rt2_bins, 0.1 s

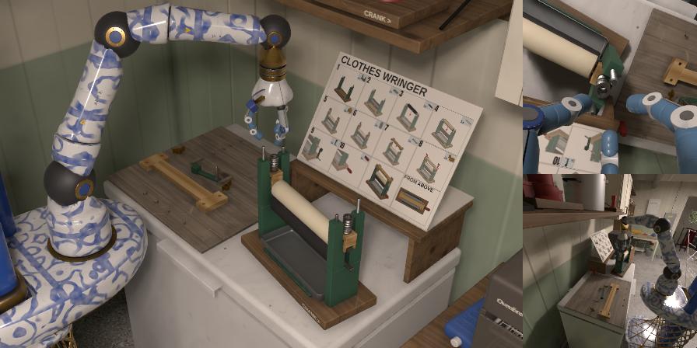R 480 -201 321, -1 2 -100, 21 98 1, 39, tips 0 -28 147, 23 14 147, -24 14 147. Base. Camera -438 -1190 1121, 55 62 -56, 74 -67 -1

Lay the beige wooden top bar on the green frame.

0 131 144 126 128 128 113 142 128 127 128 129 128 128 127 129 128 128 128 128
